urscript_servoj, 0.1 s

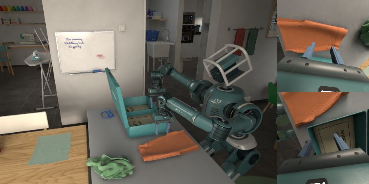R joints 125 46 -105 105 -59 86 -32, 421 -162 974, 1 17 -98, 100 -2 1, 70. L joints 102 28 -85 88 103 -96 -28, 482 89 933, 0 -8 -100, 100 -1 0, 52. Torso joints 246. Base. Camera 861 990 1550, -24 -90 -36, -97 26 0
servoj([2.1773, 0.8032, -1.8296, 1.8340, -1.0377, 1.4957, -0.5577]) # right
rq_move(93) # right
servoj([1.7833, 0.4876, -1.4899, 1.5443, 1.7947, -1.6793, -0.4967]) # left
rq_move(135) # left
set_torso([0.246])
set_base([0.000, 0.000, 0.0000])

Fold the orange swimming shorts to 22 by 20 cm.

servoj([1.7509, 0.4451, -1.4943, 1.4340, 1.7884, -1.6729, -0.5559]) # left
